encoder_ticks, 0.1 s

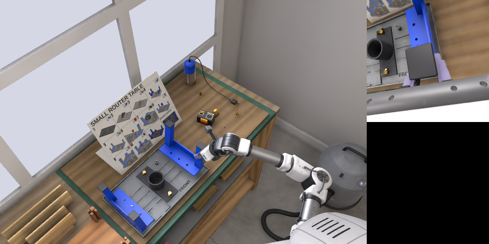R joints 40 84 -73 110 -102 72 32, 778 206 137, 39 47 -79, 64 -76 -13, 28. Torso joints 614. Base. Camera -31 346 1392, 62 -6 -78, -14 -99 -4
2506,2999,1214,3304,885,2871,2408,28,614,0,0,2048

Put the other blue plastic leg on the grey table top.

2510,2992,1210,3307,877,2862,2406,0,614,0,0,2048
